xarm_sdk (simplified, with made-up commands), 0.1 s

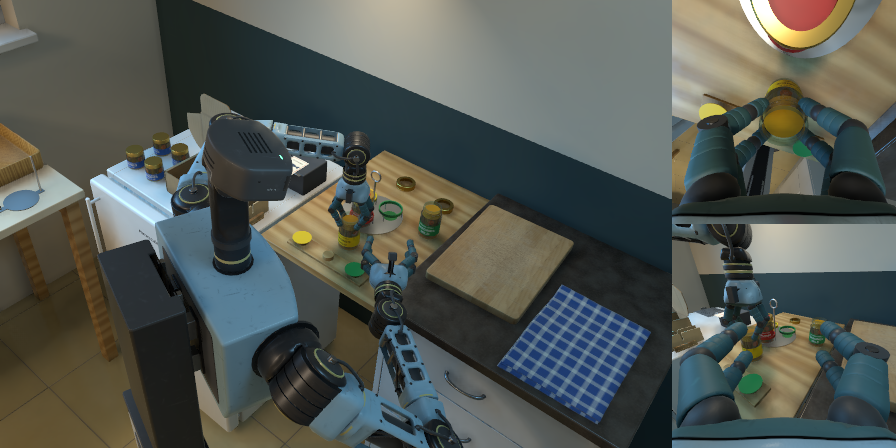R 481 121 164, 57 82 0, 82 -57 0, 75, tips 19 -46 131, 19 46 131, -19 46 131, -19 -46 131. L 505 326 90, 0 0 -100, 70 -72 0, 28, tips 19 22 130, 19 -23 130, -19 -23 131, -19 22 130. Base. Camera -224 -750 1158, 41 65 -64, 86 -50 5
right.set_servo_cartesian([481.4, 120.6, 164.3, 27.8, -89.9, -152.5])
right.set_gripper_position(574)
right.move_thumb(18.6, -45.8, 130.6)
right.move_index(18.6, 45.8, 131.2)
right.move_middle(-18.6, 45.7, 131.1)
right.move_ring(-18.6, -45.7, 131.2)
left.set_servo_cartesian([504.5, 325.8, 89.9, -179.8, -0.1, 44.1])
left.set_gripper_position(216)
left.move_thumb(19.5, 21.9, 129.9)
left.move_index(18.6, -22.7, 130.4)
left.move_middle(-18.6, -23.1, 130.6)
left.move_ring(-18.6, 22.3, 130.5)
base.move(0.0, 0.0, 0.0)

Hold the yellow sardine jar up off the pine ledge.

right.set_servo_cartesian([481.3, 120.4, 164.3, 44.7, -89.9, -169.3])
right.set_gripper_position(575)
right.move_thumb(18.7, -46.0, 130.6)
right.move_index(18.6, 46.2, 131.2)
right.move_middle(-18.6, 46.5, 131.1)
right.move_ring(-18.6, -45.3, 131.2)
left.set_servo_cartesian([505.3, 323.3, 93.1, -179.8, 0.0, 43.6])
left.set_gripper_position(101)
left.move_thumb(18.5, 5.8, 124.0)
left.move_index(18.6, 3.4, 119.4)
left.move_middle(-18.6, 3.9, 119.5)
left.move_ring(-18.6, -3.7, 119.5)
base.move(-0.1, -0.1, 0.0)
